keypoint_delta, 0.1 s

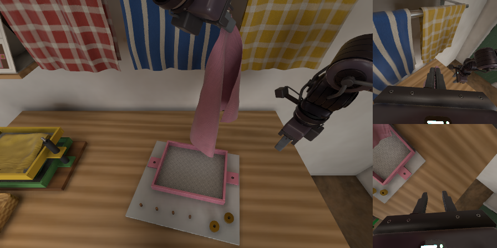R 303 414 304, -1 100 9, 77 -5 63, 36. L 75 97 347, 65 52 55, 67 -4 -74, 2. Base. Head 0 47. Camera 595, 0 73 68, 100 0 0

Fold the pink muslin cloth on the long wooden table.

R500500500503500497502500498 L503497498500497505507495499 B500500500
